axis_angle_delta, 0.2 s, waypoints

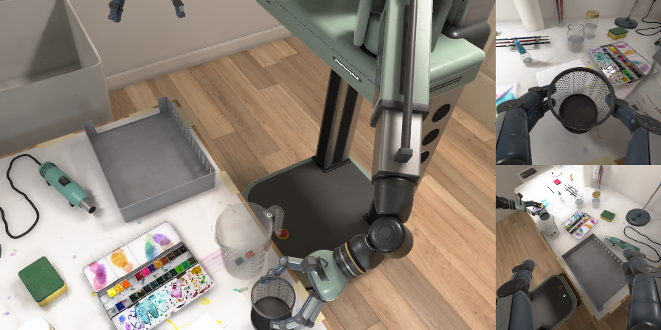R 525 -98 416, 31 61 -73, 83 -55 -11, 126, tips 0 -75 146, 12 74 147, -12 74 147. L 540 494 125, 77 -20 -60, -25 -97 0, 73, tips 0 49 145, 12 -41 147, -12 -42 147. Camera 758 783 902, -32 -59 -74, -88 48 0

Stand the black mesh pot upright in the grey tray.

right position: 0.0 0.0 0.0
left position: 0.1 -0.2 5.9; rotation: -0.61 -0.79 -0.02 0.1; gripper: 5.8; thumb: 0.0 -1.3 -0.1; index: 0.0 1.1 -0.1; middle: 0.0 1.1 -0.1
